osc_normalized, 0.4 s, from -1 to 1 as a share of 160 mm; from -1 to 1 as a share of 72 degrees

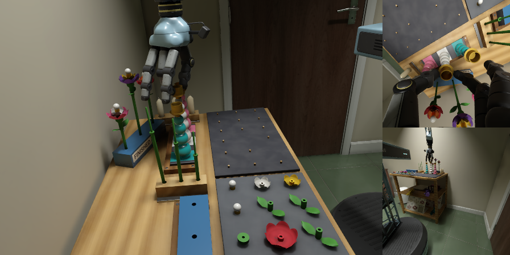R 231 773 1003, -3 4 -100, -65 76 5, 33, tips 0 -29 175, 30 95 176, 0 28 178, -30 101 174. Base. Camera -502 951 1252, 86 -24 -46, -31 -94 -10

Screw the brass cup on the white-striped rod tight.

[0.001, 0.005, -0.002, 0.000, -0.001, 0.529, 0.54, 0.000, 0.000, 0.000, 0.000, 0.159, -0.093, 0.000, 0.000, 0.000, 0.000, 0.132, -0.087, 0.000, 0.000, 0.000]
